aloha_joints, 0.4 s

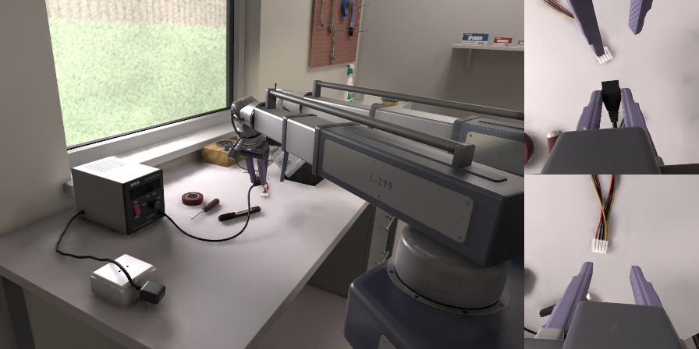R joints -18 178 212 10 -94 40, 774 109 71, -12 15 -98, -37 -92 -9, 44. L joints 6 100 125 18 -77 -57, 732 176 83, 25 -27 -93, -75 -66 -1, 22. Torso joints 565. Camera -264 565 494, 87 -35 -35, -36 -93 3
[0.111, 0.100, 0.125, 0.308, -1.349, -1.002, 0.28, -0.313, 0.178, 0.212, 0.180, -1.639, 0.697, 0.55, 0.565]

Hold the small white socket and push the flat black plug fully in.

[0.117, 0.099, 0.124, 0.317, -1.288, -0.864, 0.00, -0.331, 0.204, 0.237, 0.179, -1.753, 0.793, 0.55, 0.565]
